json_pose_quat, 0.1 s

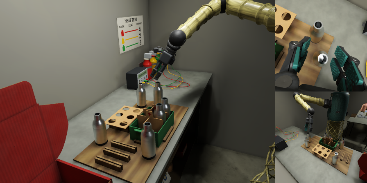R 707 -393 216, 49 -13 -86, -26 -97 -1, 56. Camera 736 672 555, 7 -92 -39, -100 -5 -6
{"arm": {"position": [0.707, -0.393, 0.216], "rotation": [0.031, 0.956, -0.128, 0.263], "gripper": 0.056}}

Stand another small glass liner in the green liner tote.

{"arm": {"position": [0.709, -0.408, 0.209], "rotation": [0.032, 0.955, -0.136, 0.262]}}
